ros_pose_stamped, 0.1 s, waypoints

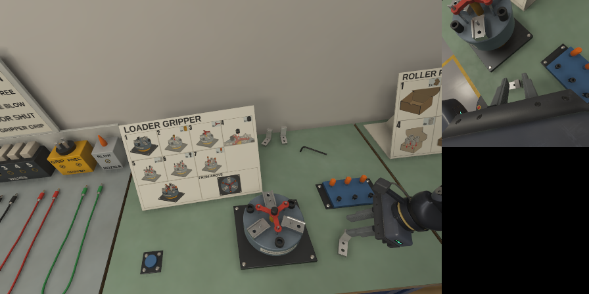R 407 50 96, 24 49 -84, 92 -40 3, 30. Base. Camera 173 343 683, 69 4 -72, -4 -99 -10
pose: {position: {x: 0.4072, y: 0.0496, z: 0.0964}, orientation: {x: -0.800, y: -0.527, z: -0.246, w: 0.146}}
gripper: {position: 0.0300}
base: {forward: 0.0000, left: 0.0000, turn_left: 0.000}

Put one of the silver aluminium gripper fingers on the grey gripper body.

pose: {position: {x: 0.4076, y: 0.0484, z: 0.0958}, orientation: {x: -0.809, y: -0.512, z: -0.244, w: 0.152}}
base: {forward: 0.0002, left: 0.0010, turn_left: 0.000}
